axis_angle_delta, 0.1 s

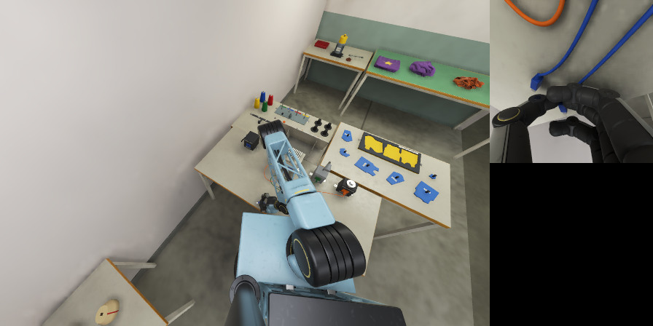R 406 112 10, 25 46 -85, -94 -9 -32, 5, tips 0 -33 167, 30 -23 137, 0 -5 166, -30 -22 139. Base. Camera 9 210 1211, 53 5 -85, 9 -100 0

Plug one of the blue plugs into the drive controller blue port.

position: 0.0 0.0 0.0; gripper: 0.2; thumb: 0.0 0.0 -0.3; index: 0.0 0.0 0.1; middle: 0.0 -0.3 -0.2; ring: 0.0 0.0 0.0
base: 0.0 0.0 0.0
